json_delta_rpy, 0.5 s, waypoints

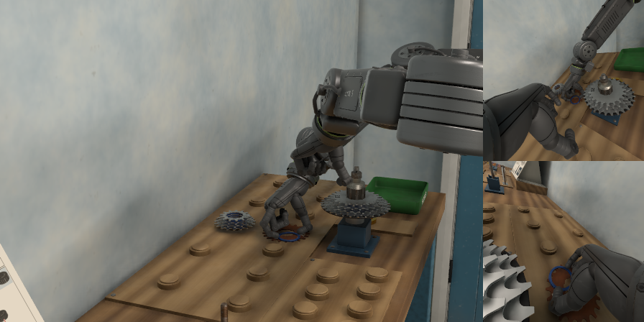R 532 29 0, -26 29 -92, 75 66 -1, 24, tips 14 14 90, 13 64 91, 5 37 55, -8 33 50, -18 33 45. L 429 132 157, -13 -23 -96, -86 51 -1, 30, tips 13 -10 91, 13 -68 91, 5 -37 63, -8 -34 56, -18 -33 50. Base. Camera 155 1147 498, 37 -88 -28, -92 -39 -1

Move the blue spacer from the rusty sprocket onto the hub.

{"right": {"position": {"x": -0.7, "y": -0.6, "z": 40.8}, "rotation": {"roll": -0.1, "pitch": 0.1, "yaw": 0.0}, "grip": 0.25, "thumb": {"thumb_x": -1.0, "thumb_y": 2.0, "thumb_z": 0.2}, "index": {"index_x": 0.0, "index_y": -3.2, "index_z": 0.2}, "middle": {"middle_x": 0.0, "middle_y": -0.1, "middle_z": 0.9}, "ring": {"ring_x": -0.5, "ring_y": 1.3, "ring_z": -1.1}, "little": {"little_x": 0.1, "little_y": 1.0, "little_z": -0.7}}, "left": {"position": {"x": 0.2, "y": -0.1, "z": -0.1}, "thumb": {"thumb_x": 0.0, "thumb_y": -0.4, "thumb_z": 0.0}, "index": {"index_x": 0.0, "index_y": -0.1, "index_z": 0.0}, "middle": {"middle_x": -0.7, "middle_y": 0.0, "middle_z": -0.5}, "ring": {"ring_x": -0.3, "ring_y": -0.1, "ring_z": -0.2}, "little": {"little_x": 0.3, "little_y": 0.7, "little_z": -0.5}}}
